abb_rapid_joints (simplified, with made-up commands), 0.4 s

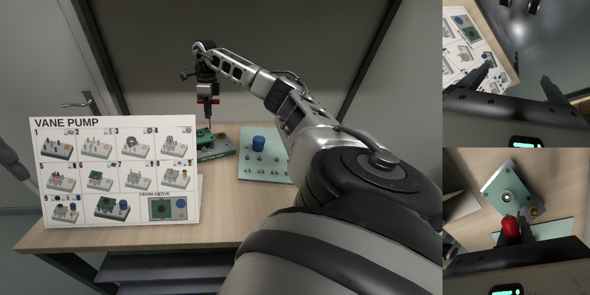R joints 89 62 -69 65 -100 108 -29, 483 -487 184, 0 -2 -100, 52 -86 1, 17. L joints 108 18 -76 90 -72 109 -103, 402 39 288, 0 0 -100, 0 100 0, 110. Torso joints 428. Base. Head -52 36. Camera 94 -69 437, 50 -64 -59, -79 -62 0
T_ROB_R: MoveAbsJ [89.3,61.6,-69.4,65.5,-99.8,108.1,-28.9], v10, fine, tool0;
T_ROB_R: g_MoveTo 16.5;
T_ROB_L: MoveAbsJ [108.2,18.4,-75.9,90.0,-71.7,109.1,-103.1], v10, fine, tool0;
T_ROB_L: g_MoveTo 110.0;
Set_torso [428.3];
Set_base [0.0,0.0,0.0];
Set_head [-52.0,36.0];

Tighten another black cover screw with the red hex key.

T_ROB_R: MoveAbsJ [88.3,65.0,-69.8,72.7,-97.4,109.0,-74.0], v80, fine, tool0;
T_ROB_R: g_MoveTo 0.0;
T_ROB_L: MoveAbsJ [108.2,18.4,-75.9,90.1,-71.7,109.1,-103.0], v10, fine, tool0;
